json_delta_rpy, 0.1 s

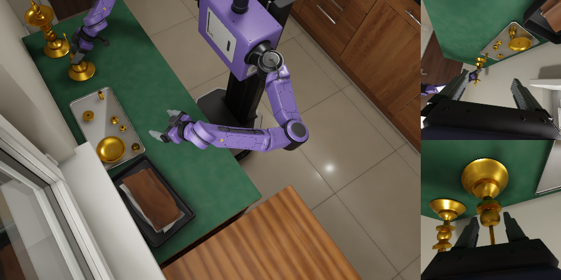R 660 -352 118, 63 -15 -76, 24 97 0, 54. L 534 215 259, 29 -76 -58, 93 36 0, 93. Base. Camera 752 721 1335, -28 -30 -91, -83 56 7

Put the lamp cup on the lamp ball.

{"right": {"position": {"x": -4.6, "y": 0.4, "z": 2.3}}}
